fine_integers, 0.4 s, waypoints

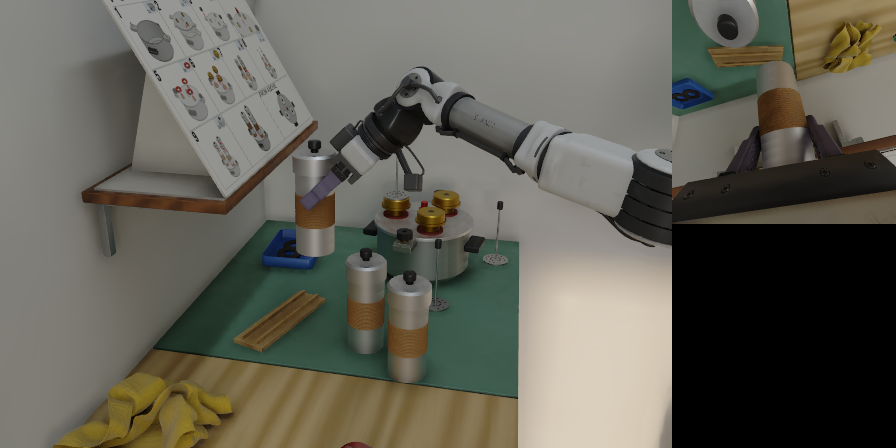R 844 171 272, 70 10 -70, -9 99 5, 59. Base. Camera 466 1092 633, 33 -86 -38, -94 -35 -1
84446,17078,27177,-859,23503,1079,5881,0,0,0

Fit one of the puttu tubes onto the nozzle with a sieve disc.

82417,3188,35782,-2829,23379,92,4914,2,4,1
